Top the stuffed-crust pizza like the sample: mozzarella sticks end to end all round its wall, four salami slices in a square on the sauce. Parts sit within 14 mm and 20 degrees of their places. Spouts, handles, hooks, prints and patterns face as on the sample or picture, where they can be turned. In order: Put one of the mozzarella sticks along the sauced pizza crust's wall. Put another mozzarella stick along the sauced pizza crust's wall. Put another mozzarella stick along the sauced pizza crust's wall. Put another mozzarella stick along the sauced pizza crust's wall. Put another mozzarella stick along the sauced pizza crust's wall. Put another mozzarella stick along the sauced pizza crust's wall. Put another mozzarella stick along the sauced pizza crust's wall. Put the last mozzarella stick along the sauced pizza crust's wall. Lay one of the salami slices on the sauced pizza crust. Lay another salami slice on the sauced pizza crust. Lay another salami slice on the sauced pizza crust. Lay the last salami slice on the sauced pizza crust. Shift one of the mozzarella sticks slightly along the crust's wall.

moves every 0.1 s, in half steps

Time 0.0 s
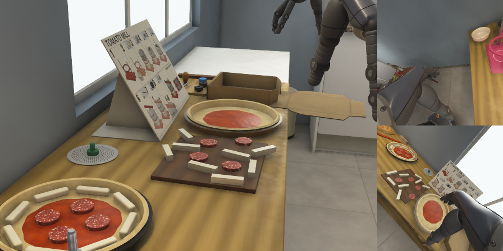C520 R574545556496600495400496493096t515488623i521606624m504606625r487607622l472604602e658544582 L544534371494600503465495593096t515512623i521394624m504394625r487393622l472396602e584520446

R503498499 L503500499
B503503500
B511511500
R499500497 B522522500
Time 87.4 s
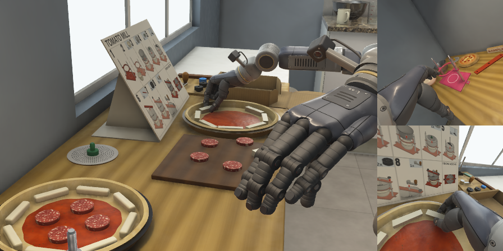C520 R519609588460590483441488580003t515533625i516559626m507543572r491540564l479539557e632567558 L526559359463591483569539561096t515512623i521394624m504394625r487393622l472396602e587595397

R504500497t500501499i501498499
Rt500498500i500503500m499500501r500500502l500500502
Rt499495500i499506500m499500502
hold
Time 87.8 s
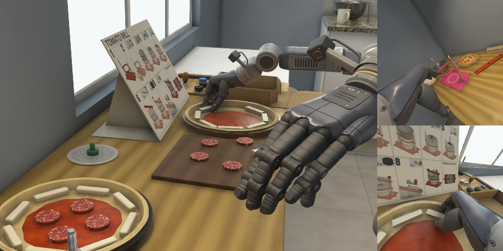C520 R519609588460590484441488580006t516532624i515563626m506543573r491540565l479539559e632567558 L526559359463591483569539561096t515512623i521394624m504394625r487393622l472396602e587595397

Rt499494500i499504499l500500501
Rt499494501
R501494498t499492501i500503500
R502472496
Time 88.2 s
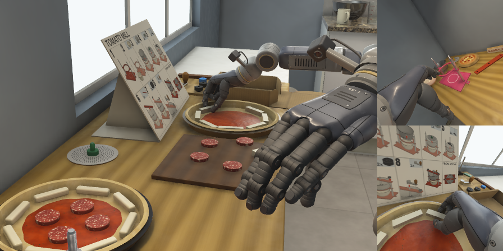C520 R519609588460590483441488580014t515526625i515566625m506543574r491540566l479539560e632567558 L526559359463591483569539561096t515512623i521394624m504394625r487393622l472396602e587595397

R504448491t499494500
R516434468500502500500t500501500e516488512
R528436438498502499500e524498509
R535456413496504498500e526514497
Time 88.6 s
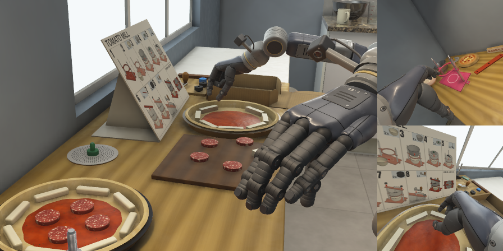C520 R523596579460590484442489581015t515525625i515567625m506543574r491540566l479539560e636566560 L526559359463591482569539561096t515512623i521394624m504394625r487393622l472396602e587595397

R540480399497504496500e523528484
R540494395497504496500e518532480
R541500396495506496500e513532477
R542500394495506496500t500501500e508530475
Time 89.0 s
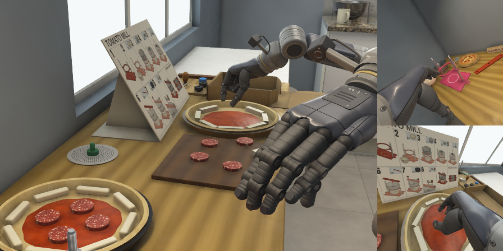C520 R531594557461591483445492583014t515526625i515567625m506543574r491540566l479539560e641573556 L526559359463591482569539561096t515512623i521394624m504394625r487393622l472396602e587595397

R542500394495506496500e501528474
R542500394495506496500e494526475
R541502393495506496500e488524474
R541504393495504496500e484524472
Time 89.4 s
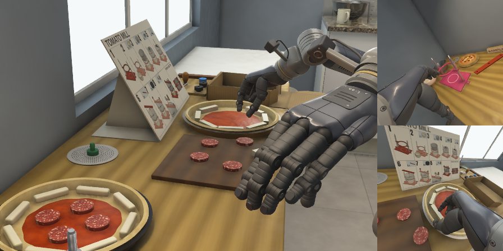C520 R540594534463591483449496586014t515527625i515567625m506543574r491540566l479539560e641579550 L526559359463591483569539561096t515512623i521394624m504394625r487393622l472396602e587595397

R542506394495504496500e482524469
R541514397495504496500e479524465
R540520404497504496500e482524464
R533524423e488520470
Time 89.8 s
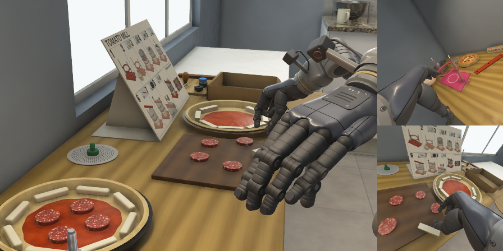C520 R549598513464592482452499588014t515527625i515567625m506543574r491540566l479539560e637584543 L526560359463591483569539561096t515512623i521394624m504394625r487393622l472396602e587595397

R522522444499502497500
R512514470
hold
hold
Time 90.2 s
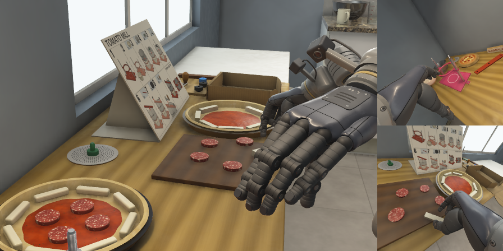C520 R551600507465592482453500588014t515527625i515567625m506543574r491540566l479539560e636586539 L526559359463591483569539561096t515512623i521394624m504394625r487393622l472396602e587595397

hold
R502500501
hold
R500510500
R495532497
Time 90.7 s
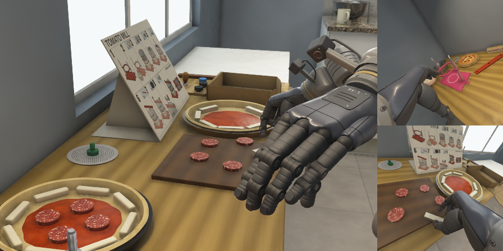C520 R551601507465592482453500588014t515527625i515567625m506543574r491540566l479539560e637587539 L526559359463591483569539561096t515512623i521394624m504394625r487393622l472396602e587595397

R495540496499500502500
R497534496
R500520500
R502508501
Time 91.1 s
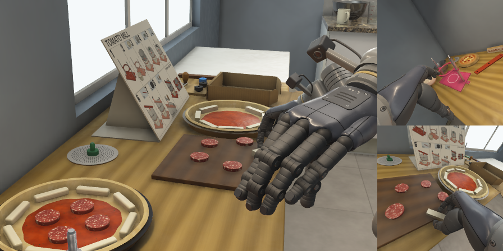C520 R550609507465592481453500588014t515527625i515567625m506543574r491540566l479539560e640588537 L526559359463591483569539561096t515512623i521394624m504394625r487393622l472396602e587595397

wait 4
R502500501
hold
hold
hold
Rt500506500i500495500
hold
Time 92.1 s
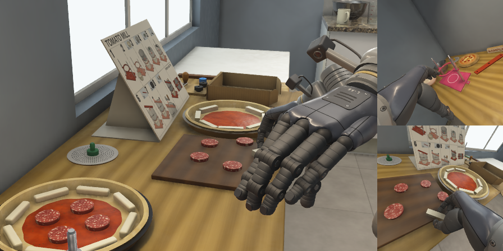C520 R550609507465592481453500588010t515529625i515565626m506543574r491540566l479539560e640588537 L526559359463591483569539561096t515512623i521394624m504394625r487393622l472396602e587595397

Rt500506500i500494500
Rt500505500i500494500
Rt500503499i500497499l500500499
Rt500504499i500496499m500500499r500500499
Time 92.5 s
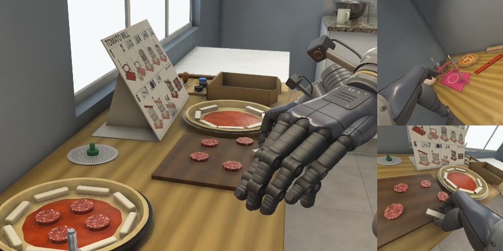C520 R550609507465592481453500588004t515533625i515561626m506543574r491540566l479539559e640588537 L526559359463591483569539561096t515512623i521394624m504394625r487393622l472396602e587595397

Rt500504499m500500498l500500498
Rr500500498
R502496501e495494506
R502494501
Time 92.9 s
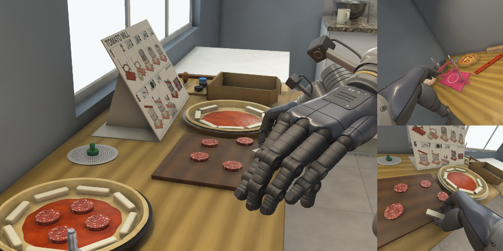C520 R549609507465592481453500588004t515533625i515560626m506543572r491540564l478539558e640588538 L526559359463591483569539561096t515512623i521394624m504394625r487393622l472396602e587595397

R502480501i501496499m500500499
R504458502500502500500
R500444522500506500500
R494440553502510501500e480480524
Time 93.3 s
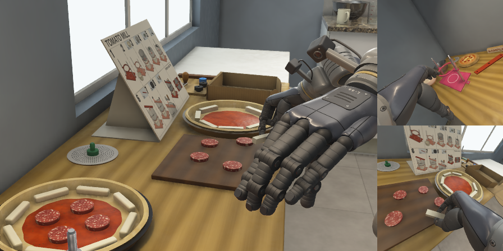C520 R549600511464592482455500590004t515533625i516560626m506544572r491540564l478539558e636587539 L526560358463591483569539561096t515512623i521394624m504394625r487393622l472396602e587595397

R490454580501514503500e494478530
R488474599503518504500e512484526
R487490605504522502500e515488519
R487496605505526503500e510488516
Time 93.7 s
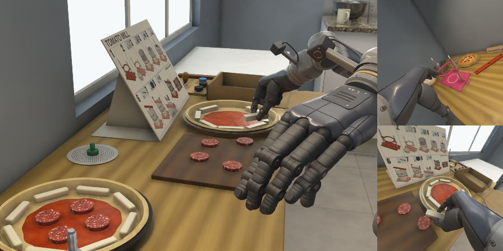C520 R546595529461591489467498594004t515533625i516560626m506544572r491540564l478539558e637583544 L526559359463591483569539561096t515512623i521394624m504394625r487393622l472396602e587595397

R487500605505526503500e506488516
R487498605505526504500e501488516
R487498605505528503500e494486517
R485500604505528503500e488482516
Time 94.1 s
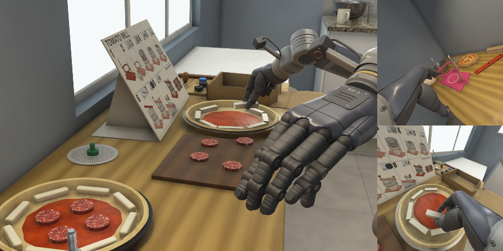C520 R542595556458591502489493599004t515533625i516560626m506544572r491540564l478539558e638580548 L526559359463591483569539561096t515512623i521394624m504394625r487393622l472396602e587595397

R486502602505526503500e485480517
R486502602506524501500e483478516
R486506602506522501500e481478515
R487514600506520501500e481480513
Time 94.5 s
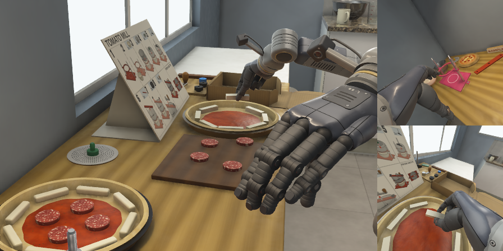C520 R539596576459590511505490599004t515533625i516560626m506544572r491540564l478539558e634575552 L526559359463591483569539561096t515512623i521394624m504394625r487393622l472396602e587595397

R490522586504516502500e482484509
R492522567504512502500e486488506
R496518540
R499508515502502501500
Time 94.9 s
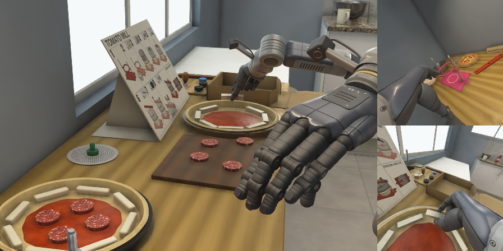C520 R537601592460590517514488598004t515533625i516560626m506544572r491540564l478539558e632573553 L526559359463591483569539561096t515512623i521394624m504394625r487393622l472396602e587595397

hold
R502498496
hold
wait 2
R502498496
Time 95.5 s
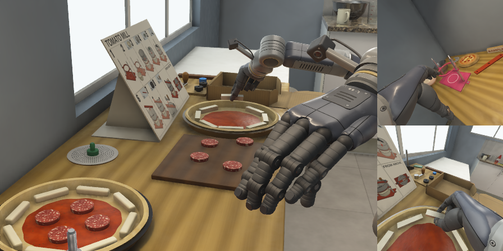C520 R537601592459590517514488598004t515533625i516560626m506544572r491540564l478539558e632573553 L526559359463591483569539561096t515512623i521394624m504394625r487393622l472396602e587595397

hold
R501498498
hold
hold
R503522504
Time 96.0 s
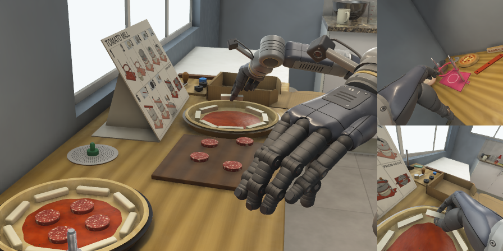C520 R537601592459590517514488598004t515533625i516560626m506544572r491540564l478539558e632573553 L526559359463591483569539561096t515512623i521394624m504394625r487393622l472396602e587595397

R503544508
R504542506
R502528501
R503514499
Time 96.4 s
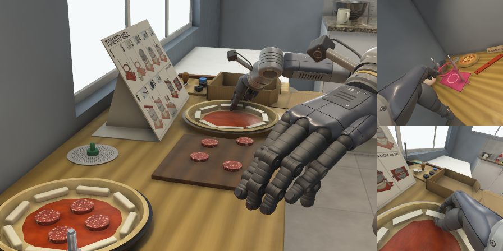C520 R537609593459590517514488598004t515533625i516560626m506544572r491540564l478539558e632575551 L526559359463591483569539561096t515512623i521394624m504394625r487393622l472396602e587595397

hold
hold
hold
Ri500497499
Rt500499500i500501500m500500501r499500501l501500501
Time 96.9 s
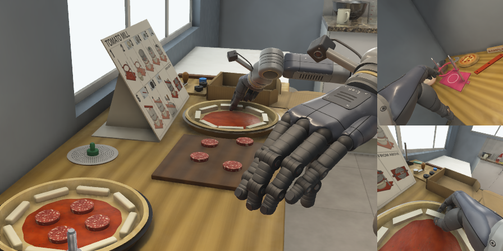C520 R537609593459590517514488598003t515534625i516560626m506544572r491540564l478539558e633576551 L526559359463591483569539561096t515512623i521394624m504394625r487393622l472396602e587595397

Rt500496500i499504500m500500502r499500502l501500502
Rt499494500i499505500m500500502r500500502
Rt499494500i499504499m500500502l500500501
Rt499493500r500500501
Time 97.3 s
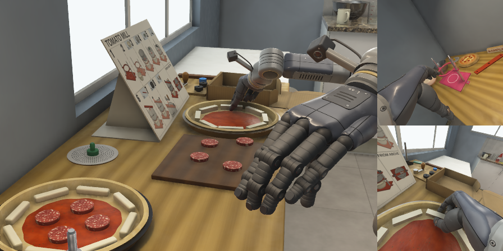C520 R537609593459590517514488598007t516532624i515564625m506544574r490540566l479539559e633576551 L526559359463591483569539561096t515512623i521394624m504394625r487393622l472396602e587595397

Rt499493500
Rt499493501i500502501
Rt499494501
Rt499500500i500499500m500500499
Rt500507499i501494498m500500497r500500498l500501498
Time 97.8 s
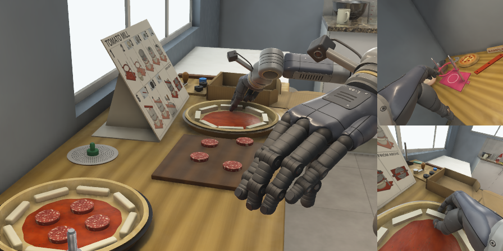C520 R537609593459590517514488598010t516529624i515565625m506544574r490540566l479539559e633576551 L526559359463591483569539561096t515512623i521394624m504394625r487393622l472396602e587595397

Rt500508499i501493498r500500497l501500497
Rt499498501i499503501m500500501r500500501l500500501
Rm500500502r500500502l500500502
Rt499493501i499506501l500500502
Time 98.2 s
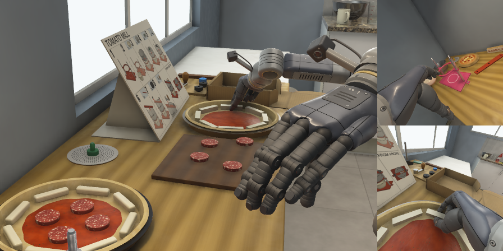C520 R537610593459590517514488598006t516533624i515564625m506544574r490540566l479539559e633576551 L526559359463591483569539561096t515512623i521394624m504394625r487393622l472396602e587595397

R501498498t499493501i499503500
R501484498t499493501
R501460498t499494501e493484514
R496438485504492495500t500499500i500499500e493476519
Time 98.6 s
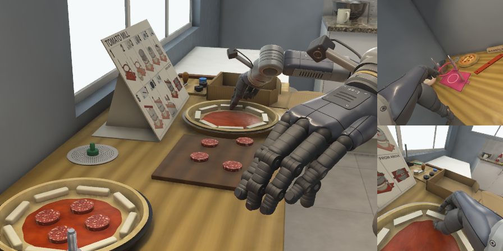C520 R537606593459590517514488598015t515526625i515566625m506544574r490540566l479539560e632574552 L526559359463591483569539561096t515512623i521394624m504394625r487393622l472396602e587595397

R490428460509482491500t500502500i500499500e490476517
R483438434511474487500e486482511
R478460421511470486500t500502500e482488505
R479478423511474487500e480492499
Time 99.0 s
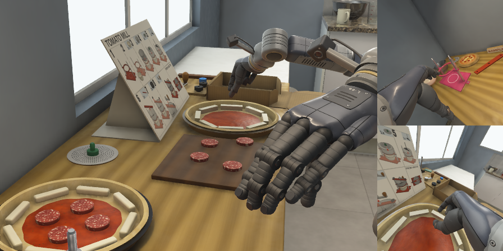C520 R534593580464592517495480598012t515527625i515565625m506544574r490540566l479539560e630571554 L526559359463591482569539561096t515512623i521394624m504394625r487393622l472396602e587595397

R482488436506482492500e481494498
R489494459502490496500
R497498483501496498500
hold
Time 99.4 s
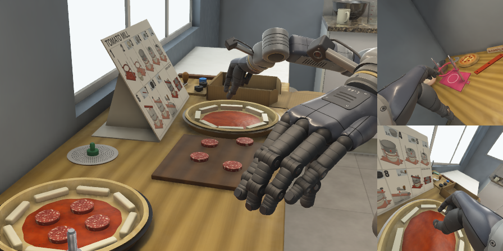C520 R531592571467593517485477596012t515528625i515565625m506544574r490540566l479539560e627570554 L526559359463591483569539561096t515512623i521394624m504394625r487393622l472396602e587595397

hold
hold
hold
R502498501
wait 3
Rt500499500i500503500
Rt500490502i499513502
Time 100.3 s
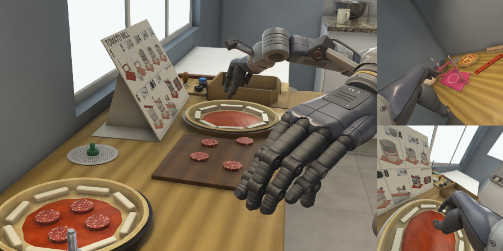C520 R531592571467593517486477596012t515528625i515565625m506544574r490540566l479539560e627570554 L526559359463591483569539561096t515512623i521394624m504394625r487393622l472396602e587595397

Rt500476502i499523502
Rt501469500i499532499
Rt501471497i501523498
Rt500482496i501517496
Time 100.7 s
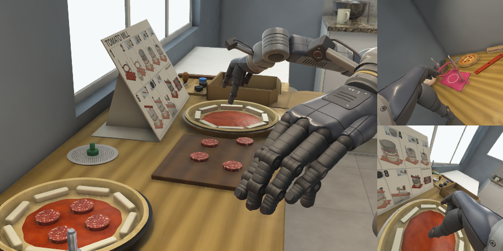C520 R531592571467593517486477596059t515497626i514598626m506544574r490540566l479539560e627570554 L526559359463591483569539561096t515512623i521394624m504394625r487393622l472396602e587595397

Rt500491498
Rt500496499
hold
hold
R502500496500498500500t500501500i500497501
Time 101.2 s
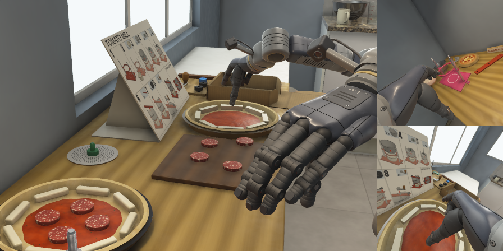C520 R531592571467593517486477596072t515488623i515606623m506544574r490540566l479539560e627570554 L526559359463591483569539561096t515512623i521394624m504394625r487393622l472396602e587595397

R497502479503494499500t500509501i500485502
R489506455504490497500t499513501i500483498
R481508429504482495500t500514499i500486495
R476510415506476492500t500512493i501488485e474498490
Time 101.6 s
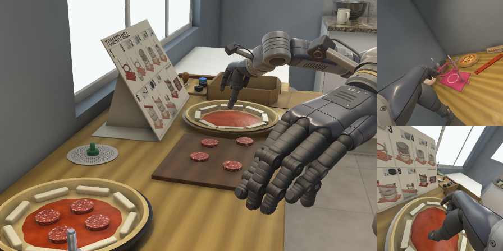C520 R528593562467593516477475594050t515501624i515588622m506544574r490540566l479539560e625571552 L526559359463591482569539561096t515512623i521394624m504394625r487393622l472396602e587595397

R476510415506472487500t500512486i500495492e470490494
R478510421503470484500t500509486i500496492e466488492
R480510426500470482500t500505496i500498497e465488490
R481510429498472481500t500502503i501493495m500500498r500500498l500500498e463486489
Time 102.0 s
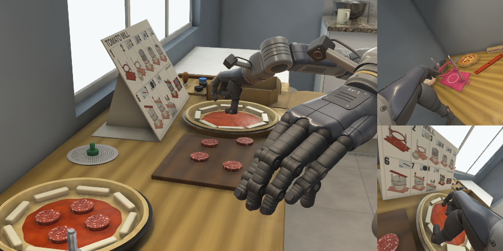C520 R523596545475596513455477586034t515513611i515580611m506544574r490540566l479539560e618569550 L526559359463591483569539561096t515512623i521394624m504394625r487393622l472396602e587595397

R479512432496474480500t500501498i500499498m500499500r500500499l501500500e462484486
R480518435495474478500t500503496i500500501e459484483
R478522434493474479500t500505495i500499501m500500498r500500498l500500499e459486480
R480526435493476479500t500499501i500500499m500501500r500500501l500500501e460488476
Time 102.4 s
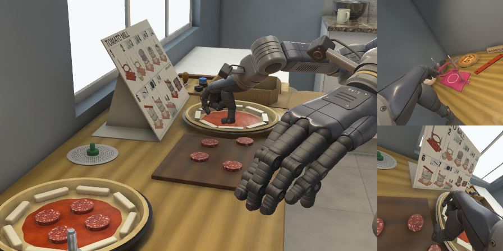C520 R519600529489599506436489576029t515517609i516578610m506543573r490540565l479539559e609565547 L526560359463591483569539561096t515512623i521394624m504394625r487393622l472396602e587595397

R485528444493482483500t500500501i500497498m500500499r500500499l500500499e466492475
R490524457494488488500t500497499i500503499m500500502r500500502l500500501
R495514478496494494500r500500501
hold
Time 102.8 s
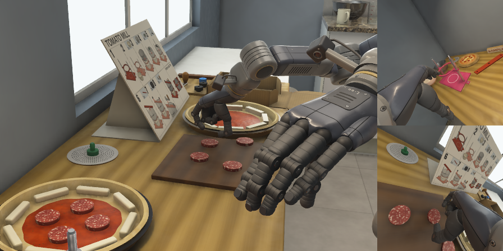C520 R516606520499600501428498569031t515515609i516578609m506544574r490540566l478539559e604564542 L526560358463591483569539561096t515512623i521394624m504394625r487393622l472396602e587595397

hold
hold
hold
R502518501
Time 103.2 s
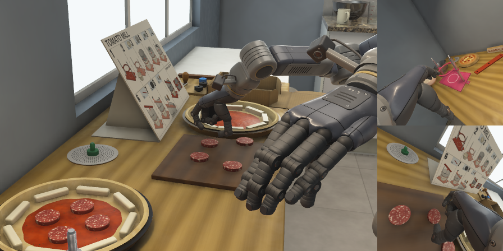C520 R517606520499600501428499569032t516514608i516580609m506544574r490540566l478539560e604564542 L526559359463591483569539561096t515512623i521394624m504394625r487393622l472396602e587595397

R500536500
R501536498
R503528499
R503518499
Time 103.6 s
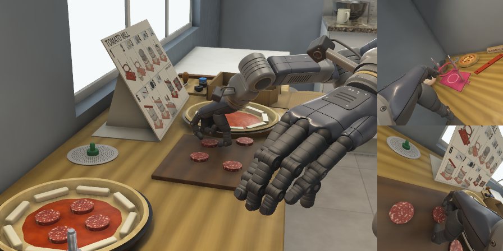C520 R516613520499600501428499569032t516514608i516580609m506544574r490540566l478539560e605567541 L526560359463591483569539561096t515512623i521394624m504394625r487393622l472396602e587595397

R502510501
hold
hold
hold
Rt502508499i501491499
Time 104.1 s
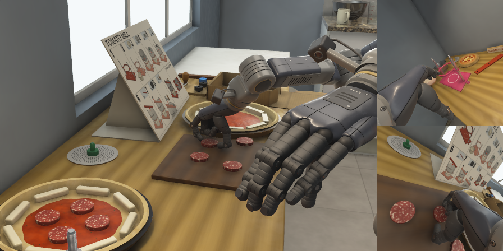C520 R516613520499600501428499569032t515515607i516580609m506544574r490540566l478539560e605568541 L526560358463591483569539561096t515512623i521394624m504394625r487393622l472396602e587595397

Rt501505500i500498500
Rt501501500m500500498r500500498l501500499
Rt500502499i500499499m500500497l501500498
Rr500500497
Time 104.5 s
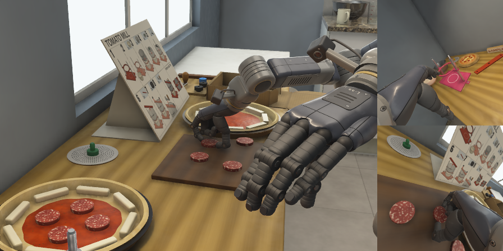C520 R516614520499600501428498569027t516518607i516576608m506544573r490540565l479539559e605568540 L526560359463591483569539561096t515512623i521394624m504394625r487393622l472396602e587595397

Rm500500498r500501498l500501498
hold
hold
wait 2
R504494502
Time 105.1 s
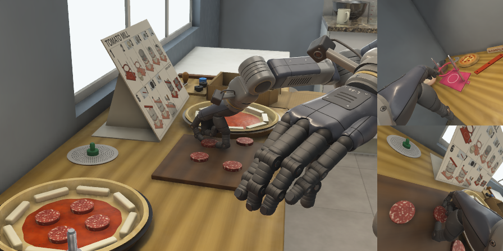C520 R516614520499600501428499569025t516519606i516575607m506544571r490541563l479540557e605568540 L526559358463591483569539561096t515512623i521394624m504394625r487393622l472396602e587595397

R504482502
R502460501
R505446504502498505500e497480516
R509446518506494516500
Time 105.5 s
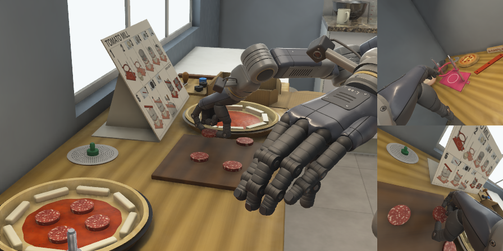C520 R516605521496600502427495568025t516520606i516575607m506544571r490541563l479540557e605565542 L526560359463591483569539561096t515512623i521394624m504394625r487393622l472396602e587595397

R515456534509490527500
R517468544511488532500
R519482549512488530500
R518492555513484528500e580520532
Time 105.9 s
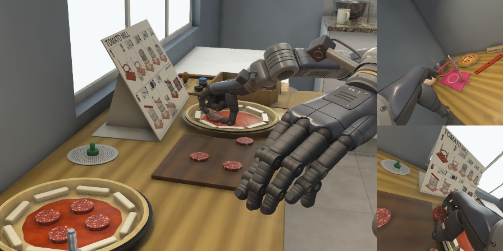C520 R519600530476597508425476562025t516520606i516575607m506544571r490541563l479540557e618569550 L526559359463591483569539561096t515512623i521394624m504394625r487393622l472396602e587595397

R520496561515482525500e585512532
R521502572511478510500e574492536
R519506580506476492500e552466543
R514510573500478478500e522444546
